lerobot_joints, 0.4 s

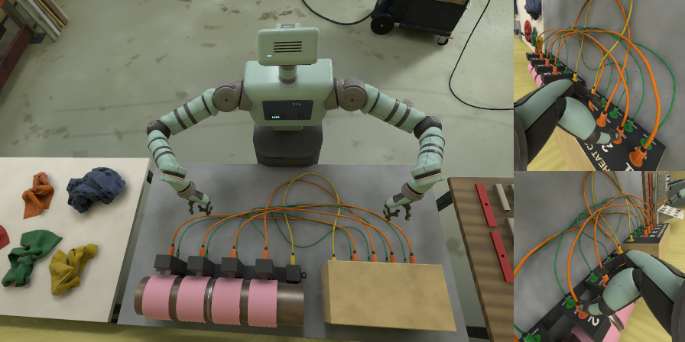R joints 40 74 -18 109 118 -93 -39, 479 -318 1074, 47 -25 -85, -3 96 -29, 29, tips 13 10 104, 13 68 105, 5 36 62. L joints 29 71 -3 106 117 -101 -47, 475 383 1074, 52 30 -80, 2 93 36, 29, tips 13 -11 104, 13 -68 105, 5 -36 62. Torso joints 294. Base. Camera 790 7 2059, -44 -11 -89, -6 99 -9
{"right_j1.pos": 40.2, "right_j2.pos": 73.5, "right_j3.pos": -18.1, "right_j4.pos": 109.3, "right_j5.pos": 117.7, "right_j6.pos": -93.1, "right_j7.pos": -38.8, "right_grip.pos": 37, "right_thumb_x.pos": 12.9, "right_thumb_y.pos": 10.4, "right_thumb_z.pos": 104.3, "right_index_x.pos": 13.1, "right_index_y.pos": 68.4, "right_index_z.pos": 104.9, "right_middle_x.pos": 5.4, "right_middle_y.pos": 36.4, "right_middle_z.pos": 61.9, "left_j1.pos": 29.3, "left_j2.pos": 71.4, "left_j3.pos": -3.2, "left_j4.pos": 106.3, "left_j5.pos": 117.4, "left_j6.pos": -101.0, "left_j7.pos": -46.9, "left_grip.pos": 36, "left_thumb_x.pos": 12.7, "left_thumb_y.pos": -10.6, "left_thumb_z.pos": 104.2, "left_index_x.pos": 12.8, "left_index_y.pos": -67.9, "left_index_z.pos": 105.3, "left_middle_x.pos": 5.2, "left_middle_y.pos": -36.3, "left_middle_z.pos": 62.4, "t1.pos": 294.4, "forward.pos": 0.0, "left.pos": 0.0, "turn_left.pos": 0.0}

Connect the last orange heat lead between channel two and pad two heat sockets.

{"right_j1.pos": 37.6, "right_j2.pos": 76.9, "right_j3.pos": -15.7, "right_j4.pos": 113.4, "right_j5.pos": 120.0, "right_j6.pos": -92.2, "right_j7.pos": -37.3, "right_grip.pos": 36, "right_thumb_x.pos": 13.3, "right_thumb_y.pos": 10.5, "right_thumb_z.pos": 104.3, "right_index_x.pos": 13.2, "right_index_y.pos": 68.4, "right_index_z.pos": 104.8, "right_middle_x.pos": 5.4, "right_middle_y.pos": 36.4, "right_middle_z.pos": 62.0, "left_j1.pos": 25.1, "left_j2.pos": 74.3, "left_j3.pos": 0.5, "left_j4.pos": 110.2, "left_j5.pos": 120.2, "left_j6.pos": -100.6, "left_j7.pos": -45.4, "left_grip.pos": 36, "left_thumb_x.pos": 12.5, "left_thumb_y.pos": -10.7, "left_thumb_z.pos": 104.2, "left_index_x.pos": 13.0, "left_index_y.pos": -68.0, "left_index_z.pos": 104.9, "left_middle_x.pos": 5.2, "left_middle_y.pos": -36.2, "left_middle_z.pos": 61.9, "t1.pos": 294.8, "forward.pos": 0.3, "left.pos": 0.0, "turn_left.pos": 0.0}
